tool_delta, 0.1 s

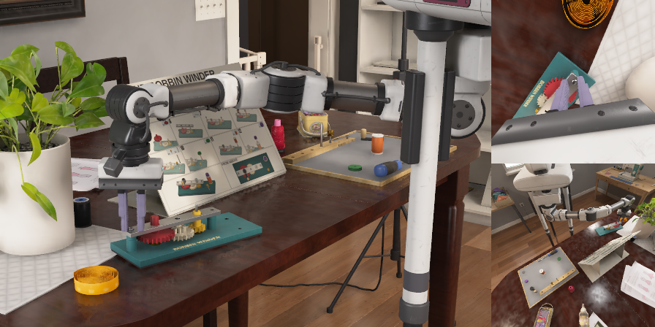R -212 514 1410, -2 100 1, -100 -2 0, 18. Base. Camera 583, 0 27 96, 100 1 0

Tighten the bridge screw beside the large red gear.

R499500500500500447499 B500500500
